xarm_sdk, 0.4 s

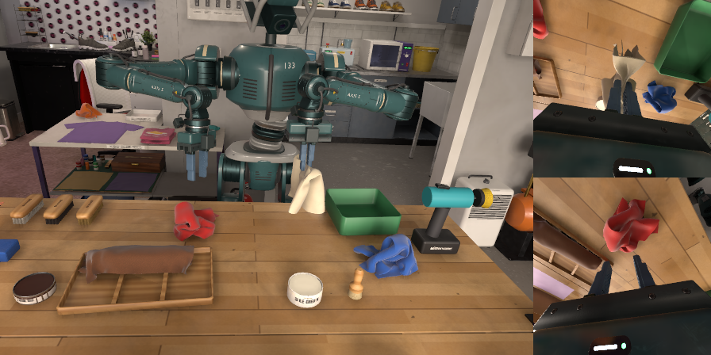R 430 -200 172, 18 0 -98, -85 50 -15, 39. L 454 94 220, 7 1 -100, -9 100 1, 6. Base. Camera 1352 -60 604, -90 5 -43, 3 100 6
right.set_servo_cartesian([430.0, -200.4, 171.5, -171.1, 5.1, -119.8])
right.set_gripper_position(300)
left.set_servo_cartesian([454.3, 93.8, 220.4, 179.7, 3.8, -174.9])
left.set_gripper_position(47)
base.move(0.0, 0.0, 0.0)

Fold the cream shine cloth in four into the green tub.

right.set_servo_cartesian([430.2, -200.5, 171.5, -171.1, 5.1, -119.8])
left.set_servo_cartesian([454.7, 93.6, 220.0, 179.7, 3.8, -174.9])
left.set_gripper_position(42)
base.move(0.0, -0.3, 0.0)
